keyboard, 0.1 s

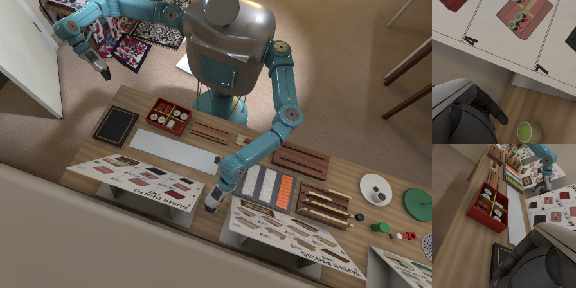R -435 831 655, 0 100 0, 73 0 -69, 0, tips 15 39 124, 17 51 125, 7 43 71. L 61 903 112, 18 97 -17, 68 0 74, 23, tips 15 -20 124, 15 -74 125, 7 -44 74. Base. Camera 969, 6 92 38, 100 -7 0

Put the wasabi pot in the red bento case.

L> a3 f8 s3 x1
